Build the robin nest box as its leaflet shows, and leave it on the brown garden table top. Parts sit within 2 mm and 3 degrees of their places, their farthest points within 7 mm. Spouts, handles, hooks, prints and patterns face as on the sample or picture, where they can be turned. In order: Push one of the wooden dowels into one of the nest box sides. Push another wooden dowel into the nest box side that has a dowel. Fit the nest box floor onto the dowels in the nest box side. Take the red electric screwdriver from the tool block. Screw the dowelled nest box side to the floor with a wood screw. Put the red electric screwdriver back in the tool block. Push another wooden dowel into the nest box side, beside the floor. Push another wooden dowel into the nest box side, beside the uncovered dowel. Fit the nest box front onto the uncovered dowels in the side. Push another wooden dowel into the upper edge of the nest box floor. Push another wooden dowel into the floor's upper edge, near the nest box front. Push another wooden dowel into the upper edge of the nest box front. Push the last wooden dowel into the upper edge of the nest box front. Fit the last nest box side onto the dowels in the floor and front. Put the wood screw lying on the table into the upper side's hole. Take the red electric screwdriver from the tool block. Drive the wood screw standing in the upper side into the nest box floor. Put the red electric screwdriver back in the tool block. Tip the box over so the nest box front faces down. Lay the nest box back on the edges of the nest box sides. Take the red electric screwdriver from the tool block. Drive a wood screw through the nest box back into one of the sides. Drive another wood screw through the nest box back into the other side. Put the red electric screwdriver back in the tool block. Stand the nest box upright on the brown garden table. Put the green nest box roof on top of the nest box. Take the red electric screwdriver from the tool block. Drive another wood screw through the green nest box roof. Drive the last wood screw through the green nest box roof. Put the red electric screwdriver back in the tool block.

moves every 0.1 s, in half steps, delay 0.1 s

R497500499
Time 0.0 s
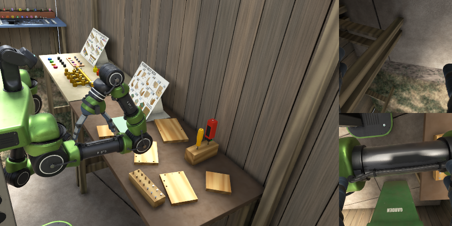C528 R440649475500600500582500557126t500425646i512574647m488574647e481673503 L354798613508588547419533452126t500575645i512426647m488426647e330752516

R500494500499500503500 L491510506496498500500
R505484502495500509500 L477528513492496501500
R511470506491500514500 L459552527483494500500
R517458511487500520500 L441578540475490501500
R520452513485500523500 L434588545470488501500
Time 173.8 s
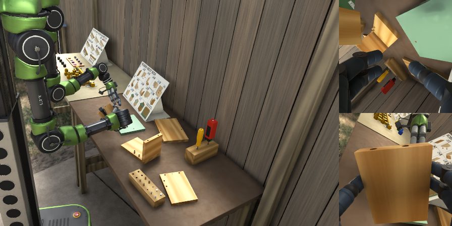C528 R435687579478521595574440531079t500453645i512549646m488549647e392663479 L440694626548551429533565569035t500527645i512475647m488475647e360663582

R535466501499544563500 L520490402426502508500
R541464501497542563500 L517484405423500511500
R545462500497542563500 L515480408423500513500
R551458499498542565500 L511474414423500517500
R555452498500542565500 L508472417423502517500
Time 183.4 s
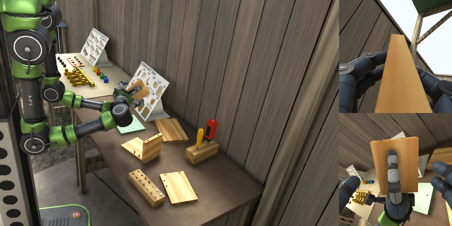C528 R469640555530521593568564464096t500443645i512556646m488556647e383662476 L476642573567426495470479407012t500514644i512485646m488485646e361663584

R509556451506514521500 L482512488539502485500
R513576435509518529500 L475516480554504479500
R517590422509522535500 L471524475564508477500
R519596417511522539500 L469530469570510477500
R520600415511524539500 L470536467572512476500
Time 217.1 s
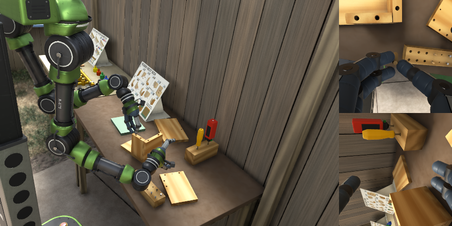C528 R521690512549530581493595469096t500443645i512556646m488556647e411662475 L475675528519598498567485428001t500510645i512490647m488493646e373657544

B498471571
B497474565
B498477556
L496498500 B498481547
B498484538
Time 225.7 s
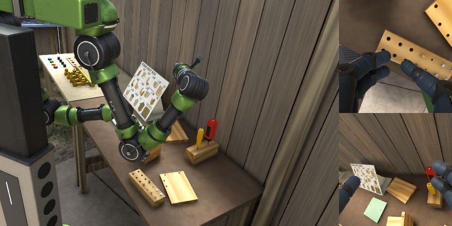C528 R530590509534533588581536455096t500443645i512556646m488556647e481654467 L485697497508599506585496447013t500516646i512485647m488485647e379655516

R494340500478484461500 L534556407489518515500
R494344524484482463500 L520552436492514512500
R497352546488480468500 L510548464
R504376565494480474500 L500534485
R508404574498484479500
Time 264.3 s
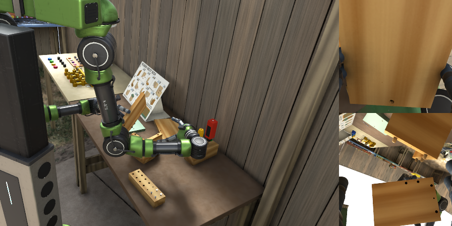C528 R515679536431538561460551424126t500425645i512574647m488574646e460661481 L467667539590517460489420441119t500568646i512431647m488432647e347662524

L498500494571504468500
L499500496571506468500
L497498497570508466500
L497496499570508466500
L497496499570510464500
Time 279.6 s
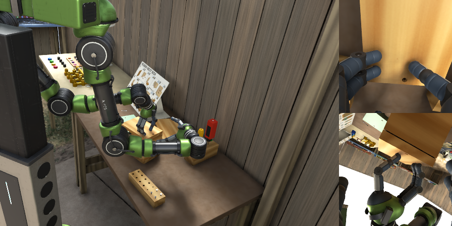C528 R514678536431538561460551424126t500425645i512574647m488574646e461661481 L489688547500600500568500574036t500526645i512473646m488473646e393647526

L495544498t500492498i500507499m500507499
Lt500486496i500512498m500512498
L495542498t500479493i500518496m500518496
hold
Lt500493498i500508500m500508500
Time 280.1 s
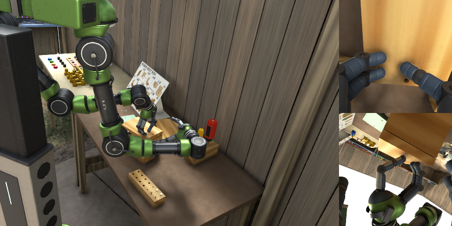C528 R514678536431538561460551424126t500425645i512574647m488574646e461661481 L490689547500600500568500573013t500513640i512484642m488483642e393647526

Lt500502502i500497503m500497503
L490534495t500509505i500491505m500491505
L490538495t500511505i500490505m500490505
L490542495i500489505
L490546497t500512505m500488505
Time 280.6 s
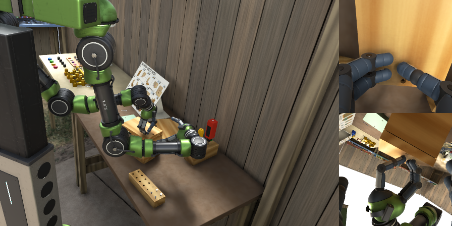C528 R515678536431538561460551424126t500425645i512574647m488574646e461661481 L490690547501600501568499574005t500511639i512489641m488488641e393647526

Lt500513506i500488506m500488506
Li500487506
Lt500514506m500487506
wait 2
L490524497
L490500497t500515506i500486506
L486468501499500503500m500486506
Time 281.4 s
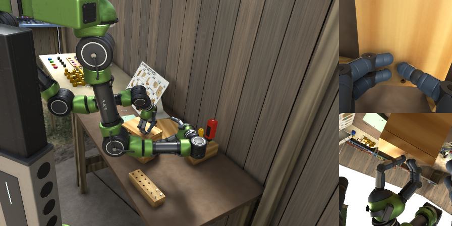C528 R514678536431538561460551424126t500425645i512574647m488574646e461661481 L490690547501600501568499574005t500511639i512489641m488488641e393647526

L475438508500500500500
L449428522502498493500
L417428535504496483500t500504501i500497501
L386446538508494476500
L388460531509494473500i500499500m500499500
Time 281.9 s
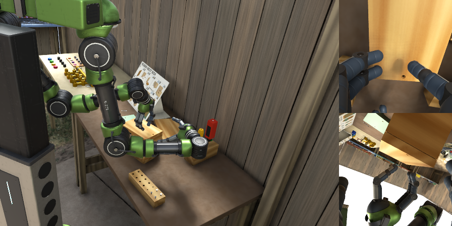C528 R515679536431538561460551423126t500425645i512574647m488574646e460661481 L485681550503600501567497574033t500526645i512475647m488475647e388650526

L419476519507494480500
hold
hold
hold
hold
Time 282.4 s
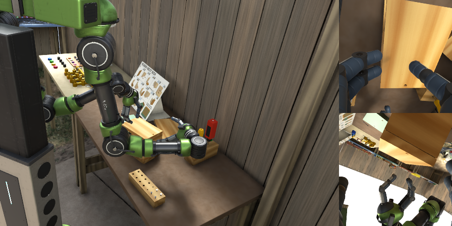C528 R515678536431538561460551424126t500425645i512574647m488574646e461661481 L471676554515599505564486576036t500527646i512474647m488474647e373657525

hold
hold
L459490516503494490500
R497498499 L430486534505490485500
L434492552505486490500
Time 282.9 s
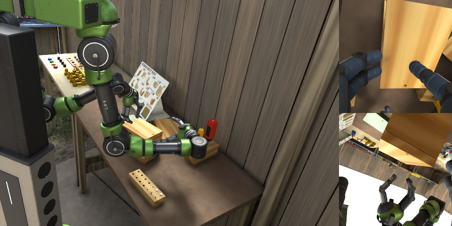C528 R515678536431538561460551424126t500425645i512574647m488574646e460661481 L470676554515599506563486576036t500527646i512474647m488474647e372657525

L464502557501486502500
L490506545498490507500
hold
hold
hold
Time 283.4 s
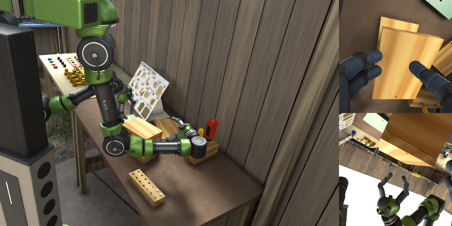C528 R515678536431538561460551424126t500425645i512574647m488574646e461661481 L463675563516598508557484581036t500527646i512474647m488474647e367659526

hold
L496498500500500500500
hold
B502494494
B505483484
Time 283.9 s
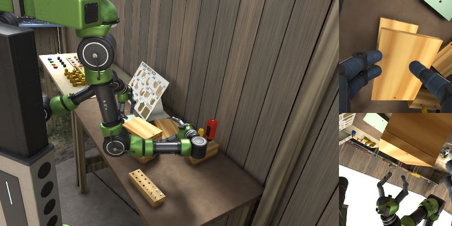C528 R515678536431538561460551424126t500425645i512574647m488574646e460661481 L463675563516598508557484581036t500527646i512474647m488474647e367659527

B509469473
B512458463
B514450455
L509502494 B515445450
B515443449
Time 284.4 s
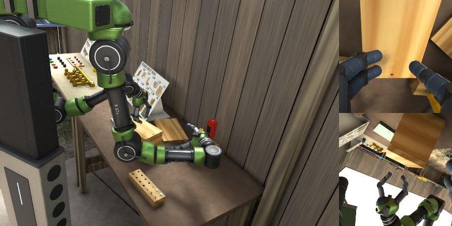C528 R536678521437538568453551428126t500425645i512574647m488574646e477661471 L487675553517598506565485575036t500527646i512474647m488474647e389659526

B515445450
B514450454
B512457461
B509467470
B506479481
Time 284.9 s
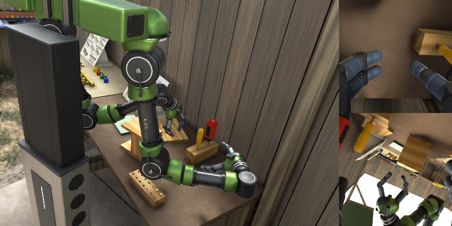C528 R569679490450538578441551437126t500425645i512574647m488574646e501661452 L526676530517599503577485562036t500527646i512474647m488474647e424659521

hold
hold
hold
hold
hold
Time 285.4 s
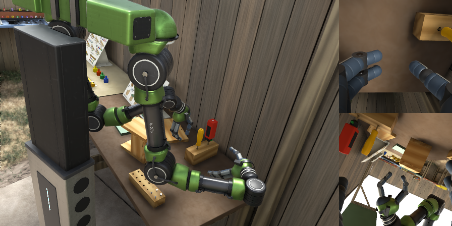C528 R574678484452538579439551439126t500425645i512574647m488574646e505661448 L532675525517598503579485560036t500527646i512474647m488474647e430659519

hold
hold
hold
hold
hold
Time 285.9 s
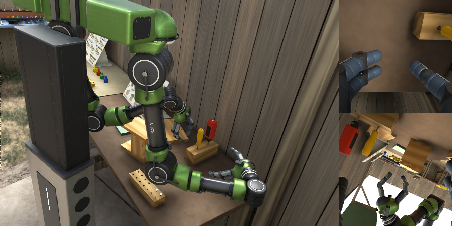C528 R575679483452538579439551439126t500425645i512574647m488574646e506661447 L534676525517598503579485560036t500527646i512474647m488474647e431659519

hold
hold
hold
Li500499500m500499500
Lt500508502i500492502m500492502
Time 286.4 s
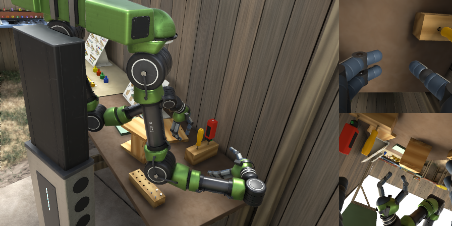C528 R574679484452538579439551439126t500425645i512574647m488574646e506661447 L533675525517598503579485560036t500527646i512474647m488474647e431659519

Lt500523504i500477504m500477504
Lt500535503i500462502m500462502
Lt500538498i500462498m500462498
Lt500526496i500474496m500474496
hold
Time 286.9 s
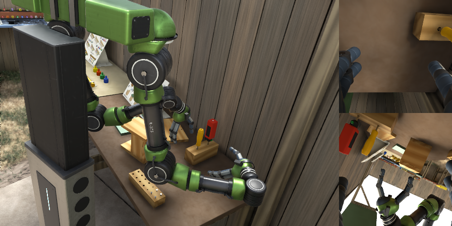C528 R574678484452538579439551439126t500425645i512574647m488574646e506661447 L533675525517598503579485560106t500562649i512438650m488438650e431659519

Lt500505498
hold
L493498505t500496499i500505499m500505499
L483492522500496500500t500488500i500512500m500512500
L470486544498490501500t500488500
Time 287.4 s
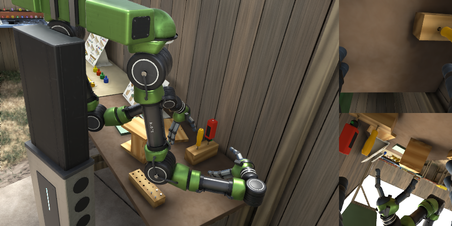C528 R574678484452538579439551439126t500425645i512574647m488574646e506661447 L533675525517598503579485560124t500572646i512430647m488430647e431659519

L453480577499482503500t500489500i500510500m500510500
L439478601497478503500t500489499i500510499m500510499
L428480618497474503500t500489499i500510499m500510499
L421484628497472503500t500489500i500511500m500511500
L419490633497470503500t500487495i500512497m500512497
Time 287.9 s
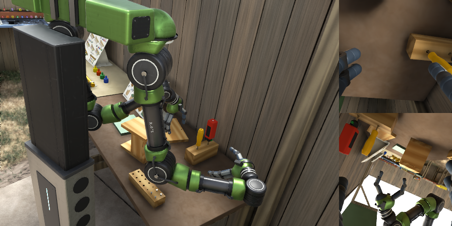C528 R574679484452538579439551439126t500425645i512574647m488574646e506661447 L523672541516599503571487569088t500553645i512447646m488447646e426660522

L417496634498470505500t500487491i500512493m500512493
L418502635498470505500t500486485i500513487m500513487
L418508635500470504500t500488488i500512487m500512487
L417514634500472504500t500489493i500511491m500511491
L419520633500472504500t500490498i500510496m500511496
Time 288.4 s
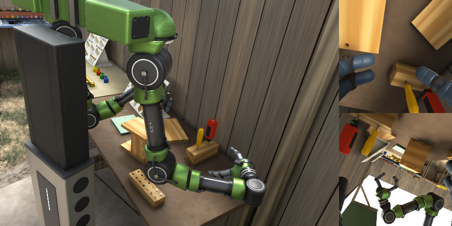C528 R574679484452538579439551439126t500425645i512574647m488574646e506661447 L507672567512599503556490582046t500532630i512468633m488468633e420661526

L419524633498470505500t500488500i500510499m500510499
L419530633498470505500t500498499i500502499m500502499
L419532633497470503500t500491495i500507497m500507497
L420534630499472503500t500496500i500505500m500505500
L420536630499472503500i500504501m500504501
